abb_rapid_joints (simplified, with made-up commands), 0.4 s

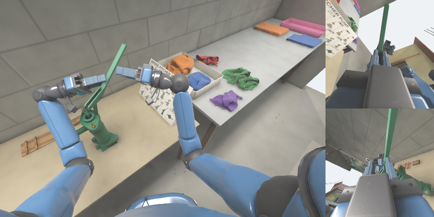R joints -15 27 119 63 -68 18, 548 99 481, 33 94 8, 65 -16 -74, 33. L joints 23 30 104 103 -95 13, 554 178 450, 18 -98 10, -53 -1 85, 12. Torso joints 585. Base. Camera 107 -8 786, 63 -7 -78, -11 -99 0
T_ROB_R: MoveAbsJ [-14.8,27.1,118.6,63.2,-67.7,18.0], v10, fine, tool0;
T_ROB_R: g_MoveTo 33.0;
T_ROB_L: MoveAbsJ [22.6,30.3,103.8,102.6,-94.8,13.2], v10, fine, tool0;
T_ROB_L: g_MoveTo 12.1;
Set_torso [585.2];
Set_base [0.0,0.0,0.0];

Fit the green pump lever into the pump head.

T_ROB_R: MoveAbsJ [-14.8,27.0,118.8,63.3,-67.7,18.0], v10, fine, tool0;
T_ROB_L: MoveAbsJ [22.7,31.4,97.1,113.5,-95.0,2.5], v150, fine, tool0;
T_ROB_L: g_MoveTo 0.0;
